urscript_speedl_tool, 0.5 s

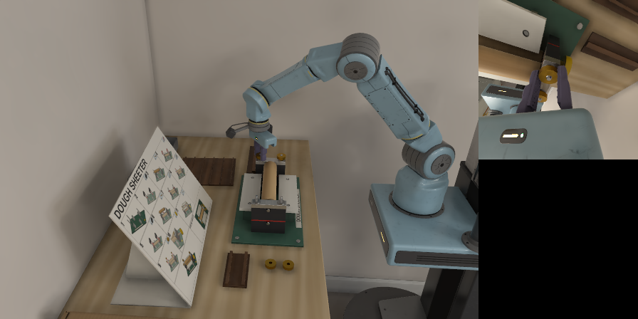R 56 659 1183, 0 100 0, -47 0 88, 27. Base. Camera 783, 0 50 87, 100 1 0

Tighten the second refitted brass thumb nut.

speedl(in_tool([-0.016, -0.006, -0.002, -0.01, 0.01, 1.33]), a=5)
rq_move(188)
set_base([0.000, 0.000, 0.000])
